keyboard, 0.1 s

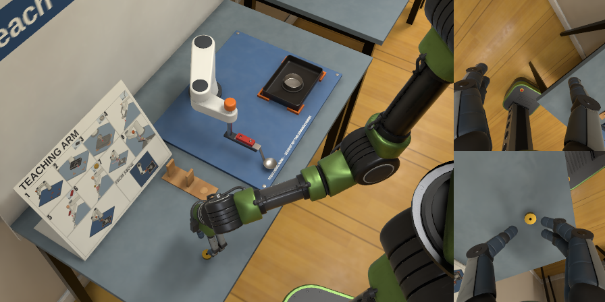R -41 1235 562, 0 100 -8, 63 -6 -77, 38, tips 0 -28 145, 12 27 146, -12 27 146. L -251 1134 198, -12 99 8, -19 -10 98, 126, tips 0 75 145, 12 -74 147, -12 -74 147. Base. Camera 2092, 1 82 57, 100 -1 0

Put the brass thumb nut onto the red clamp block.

R> a1 f5 s2 i1 q2
